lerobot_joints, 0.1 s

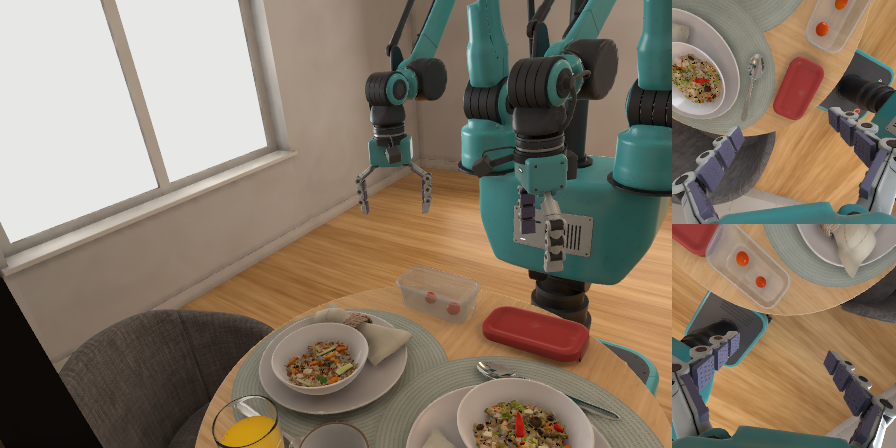R joints 8 9 140 2 87 -35, 406 -224 923, 6 2 -100, 46 -89 1, 116. L joints -10 19 130 -2 91 -43, 483 105 949, -1 4 -100, -81 -59 -1, 116. Torso joints 135. Camera 1150 330 1328, -65 -64 -41, -65 75 -14
{"right_j1.pos": 7.9, "right_j2.pos": 8.8, "right_j3.pos": 140.3, "right_j4.pos": 1.5, "right_j5.pos": 86.8, "right_j6.pos": -35.2, "right_grip.pos": 100, "left_j1.pos": -10.4, "left_j2.pos": 18.5, "left_j3.pos": 130.4, "left_j4.pos": -2.0, "left_j5.pos": 91.0, "left_j6.pos": -43.4, "left_grip.pos": 100, "t1.pos": 134.8}

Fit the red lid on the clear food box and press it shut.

{"right_j1.pos": 16.0, "right_j2.pos": 7.5, "right_j3.pos": 140.1, "right_j4.pos": 0.7, "right_j5.pos": 88.8, "right_j6.pos": -54.0, "right_grip.pos": 100, "left_j1.pos": -11.8, "left_j2.pos": 20.0, "left_j3.pos": 135.7, "left_j4.pos": -2.5, "left_j5.pos": 91.1, "left_j6.pos": -52.9, "left_grip.pos": 100, "t1.pos": 134.8}
